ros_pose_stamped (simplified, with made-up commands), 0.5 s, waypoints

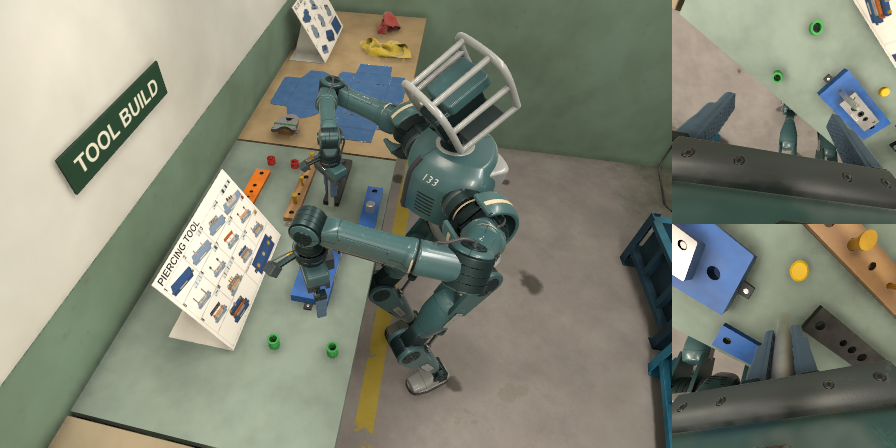R 318 -200 124, 0 0 -100, 34 -94 0, 19. L 493 268 296, 0 0 -100, 0 -100 0, 110. Base. Camera 599 821 1122, -19 -65 -74, -96 29 -2
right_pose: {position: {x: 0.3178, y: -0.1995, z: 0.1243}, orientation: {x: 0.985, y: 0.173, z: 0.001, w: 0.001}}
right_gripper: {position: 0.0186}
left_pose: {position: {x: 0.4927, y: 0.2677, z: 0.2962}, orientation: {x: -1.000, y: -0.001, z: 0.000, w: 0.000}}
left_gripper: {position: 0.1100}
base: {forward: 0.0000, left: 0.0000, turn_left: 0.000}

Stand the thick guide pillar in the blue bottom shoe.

right_pose: {position: {x: 0.3606, y: -0.0982, z: 0.1230}, orientation: {x: 0.985, y: 0.172, z: 0.002, w: -0.001}}
right_gripper: {position: 0.0000}
left_pose: {position: {x: 0.4927, y: 0.2680, z: 0.2961}, orientation: {x: -1.000, y: -0.001, z: 0.000, w: 0.000}}
base: {forward: 0.0000, left: 0.0002, turn_left: 0.000}
